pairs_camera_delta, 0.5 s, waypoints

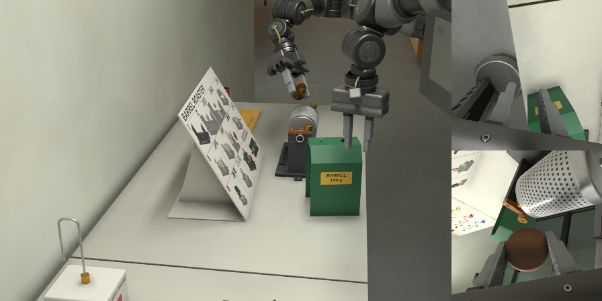R 209 -168 1802, 22 87 -44, 72 16 68, 51. L 283 -14 1353, 3 93 38, -85 -18 50, 31. Base. Camera 754, -3 -93 -38

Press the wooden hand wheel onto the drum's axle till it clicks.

R: position x=+37 y=-65 z=+128 rotation rx=+11.0 ry=+47.7 rz=-25.5 grip=-10 | L: position x=+0 y=+0 z=+0 rotation rx=+0.1 ry=-0.1 rz=+0.2 | base forward=+0 left=+0 turn_left=+0.0
